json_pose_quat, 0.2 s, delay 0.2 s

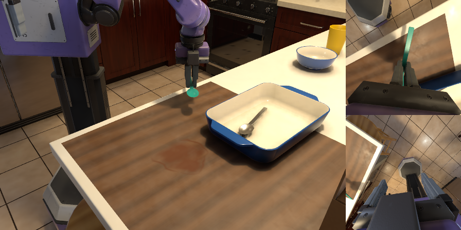R 416 80 1190, 0 0 -100, 0 -100 0, 94. L 283 552 993, 0 0 -100, -14 99 0, 10. Camera 1085 581 1398, -83 -9 -55, -10 99 -1
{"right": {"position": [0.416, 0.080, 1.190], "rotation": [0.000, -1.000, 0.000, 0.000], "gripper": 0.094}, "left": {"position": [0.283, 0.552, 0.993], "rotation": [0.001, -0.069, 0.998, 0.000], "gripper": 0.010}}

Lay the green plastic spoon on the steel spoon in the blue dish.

{"left": {"position": [0.328, 0.627, 1.031], "rotation": [0.007, 0.065, 0.998, 0.001], "gripper": 0.006}}
